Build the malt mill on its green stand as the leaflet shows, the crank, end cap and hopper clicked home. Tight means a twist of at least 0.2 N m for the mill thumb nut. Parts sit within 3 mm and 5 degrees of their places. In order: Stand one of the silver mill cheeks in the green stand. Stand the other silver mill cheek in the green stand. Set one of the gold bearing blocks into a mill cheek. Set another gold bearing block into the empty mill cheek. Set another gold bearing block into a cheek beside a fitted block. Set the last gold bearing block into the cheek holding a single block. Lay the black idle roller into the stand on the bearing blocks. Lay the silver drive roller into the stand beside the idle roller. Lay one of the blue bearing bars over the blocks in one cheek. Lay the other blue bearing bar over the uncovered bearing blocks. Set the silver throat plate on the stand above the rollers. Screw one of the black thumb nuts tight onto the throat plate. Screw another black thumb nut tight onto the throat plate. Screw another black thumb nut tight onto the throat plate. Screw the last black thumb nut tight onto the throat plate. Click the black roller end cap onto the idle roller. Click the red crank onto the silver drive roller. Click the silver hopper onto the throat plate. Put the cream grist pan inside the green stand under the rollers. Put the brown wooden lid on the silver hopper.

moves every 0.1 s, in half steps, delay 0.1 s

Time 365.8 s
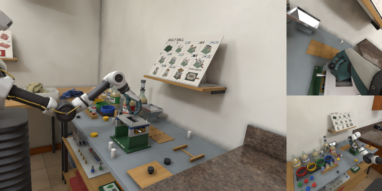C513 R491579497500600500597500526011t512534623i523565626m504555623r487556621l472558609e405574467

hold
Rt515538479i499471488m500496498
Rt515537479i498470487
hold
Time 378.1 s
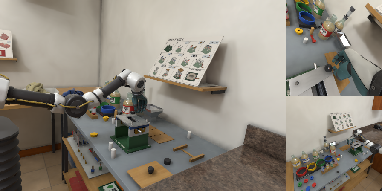C513 R494580500500600500524501597008t509550615i521572625m504572625r487573621l472575609e426562441

Rt504477509
Rt508469511
Rt511465510
Rt515465508
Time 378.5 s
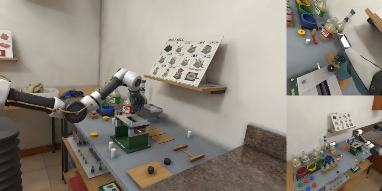C513 R491577500501600501524499597017t503540619i521572625m504572625r487573621l472575609e425564440

R504514504t516471505
R529500520t505495501
R544496530t499506500
R533496524t496512499
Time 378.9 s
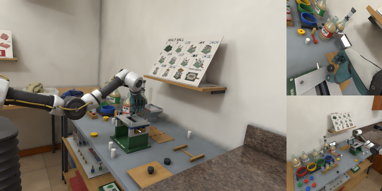C513 R495579502499600499524501597045t518512625i521572625m504572625r487573621l472575609e426556443

Rt497510499
R500496494t498508499
R491496480t499506499
R483496475t499502500
